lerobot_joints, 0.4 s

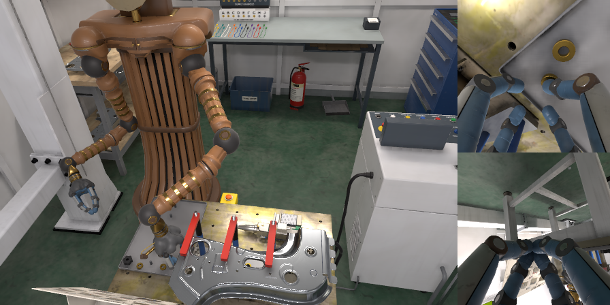R joints 12 -22 20 112 61 -79 -116, 467 -280 -6, 58 58 -57, -7 74 67, 6, tips 0 -14 178, 11 -2 178, 1 11 178, -10 -1 179. L joints 34 69 -104 76 60 -85 141, 738 257 35, 0 29 -96, 2 -96 -29, 45, tips 0 32 178, 33 0 179, 0 -33 179, -33 0 179. Torso joints 241. Base. Camera 1513 615 1233, -78 -12 -62, -12 99 -5
{"right_j1.pos": 12.2, "right_j2.pos": -22.1, "right_j3.pos": 20.0, "right_j4.pos": 112.0, "right_j5.pos": 61.4, "right_j6.pos": -78.9, "right_j7.pos": -115.6, "right_grip.pos": 3, "right_thumb_x.pos": 0.0, "right_thumb_y.pos": -14.3, "right_thumb_z.pos": 178.1, "right_index_x.pos": 11.3, "right_index_y.pos": -2.2, "right_index_z.pos": 178.5, "right_middle_x.pos": 1.0, "right_middle_y.pos": 11.3, "right_middle_z.pos": 178.4, "right_ring_x.pos": -10.4, "right_ring_y.pos": -0.8, "right_ring_z.pos": 179.0, "left_j1.pos": 33.9, "left_j2.pos": 68.6, "left_j3.pos": -104.2, "left_j4.pos": 76.5, "left_j5.pos": 59.9, "left_j6.pos": -84.8, "left_j7.pos": 141.4, "left_grip.pos": 23, "left_thumb_x.pos": 0.0, "left_thumb_y.pos": 32.0, "left_thumb_z.pos": 178.3, "left_index_x.pos": 33.2, "left_index_y.pos": -0.3, "left_index_z.pos": 178.6, "left_middle_x.pos": -0.1, "left_middle_y.pos": -32.9, "left_middle_z.pos": 178.6, "left_ring_x.pos": -33.3, "left_ring_y.pos": 0.3, "left_ring_z.pos": 178.6, "t1.pos": 241.4, "forward.pos": 0.0, "left.pos": 0.0, "turn_left.pos": 0.0}

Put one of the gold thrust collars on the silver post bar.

{"right_j1.pos": 12.2, "right_j2.pos": -22.1, "right_j3.pos": 20.0, "right_j4.pos": 112.1, "right_j5.pos": 61.3, "right_j6.pos": -78.9, "right_j7.pos": -115.6, "right_grip.pos": 0, "right_thumb_x.pos": 0.0, "right_thumb_y.pos": -12.1, "right_thumb_z.pos": 176.9, "right_index_x.pos": 7.2, "right_index_y.pos": -2.2, "right_index_z.pos": 176.4, "right_middle_x.pos": 0.7, "right_middle_y.pos": 7.7, "right_middle_z.pos": 176.5, "right_ring_x.pos": -6.2, "right_ring_y.pos": 0.0, "right_ring_z.pos": 176.6, "left_j1.pos": 35.7, "left_j2.pos": 68.3, "left_j3.pos": -105.7, "left_j4.pos": 81.9, "left_j5.pos": 59.3, "left_j6.pos": -86.3, "left_j7.pos": 145.0, "left_grip.pos": 26, "left_thumb_x.pos": 0.0, "left_thumb_y.pos": 36.8, "left_thumb_z.pos": 180.2, "left_index_x.pos": 33.3, "left_index_y.pos": -0.3, "left_index_z.pos": 178.6, "left_middle_x.pos": -0.1, "left_middle_y.pos": -33.2, "left_middle_z.pos": 178.7, "left_ring_x.pos": -33.1, "left_ring_y.pos": 0.3, "left_ring_z.pos": 178.6, "t1.pos": 241.2, "forward.pos": 0.0, "left.pos": 0.0, "turn_left.pos": 0.0}
